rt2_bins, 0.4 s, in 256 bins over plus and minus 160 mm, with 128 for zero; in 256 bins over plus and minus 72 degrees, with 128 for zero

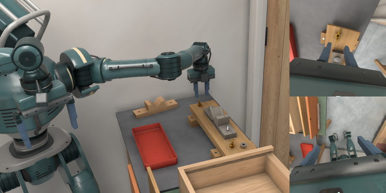R 416 -26 427, 0 0 -100, 0 -100 0, 110. L 127 722 137, 0 0 -100, 37 93 0, 37. Base. Camera 1158 -198 882, -75 46 -47, 56 82 -11

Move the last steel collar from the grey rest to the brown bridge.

0 128 128 128 128 128 128 0 175 120 123 128 129 128 170 128 128 128
